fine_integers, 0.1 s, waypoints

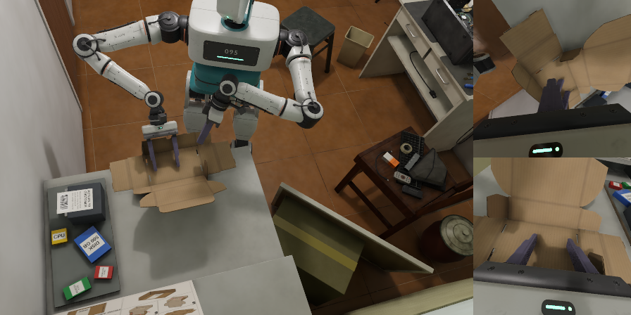R 486 -195 860, 72 26 -64, 34 -94 0, 76. L 406 -74 946, 36 -30 -88, 93 1 38, 0. Base. Camera 1146 -33 2144, -49 7 -87, -7 99 12
48649,-19539,85952,-26816,-4706,-12487,7620,40554,-7385,94620,19228,18300,813,0,0,0,0

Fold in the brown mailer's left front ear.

48631,-19852,84882,-27072,-4600,-12061,7620,33593,-7204,94651,18569,18819,396,0,1,3,3
